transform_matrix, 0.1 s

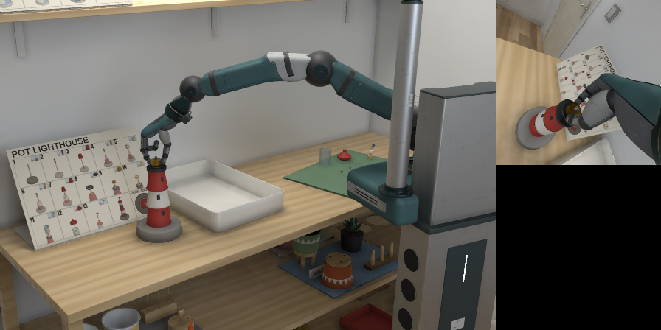R 408 673 237, 1 -1 -100, 46 89 0, 13, tips 15 27 125, 16 65 125, 6 45 69. Base. Camera -1275 1140 833, 86 -39 -33, -41 -91 0
matrix: -0.889 0.457 0.014 0.408 0.457 0.890 -0.009 0.673 -0.016 -0.002 -1.000 0.237; gripper: 0.013; thumb: 0.015 0.027 0.125; index: 0.016 0.065 0.125; middle: 0.006 0.045 0.069
base: 0.000 0.000 0.000

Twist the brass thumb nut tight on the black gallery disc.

matrix: -0.889 0.458 0.015 0.408 0.458 0.889 -0.010 0.673 -0.018 -0.002 -1.000 0.237; gripper: 0.017; thumb: 0.018 0.023 0.125; index: 0.015 0.069 0.125
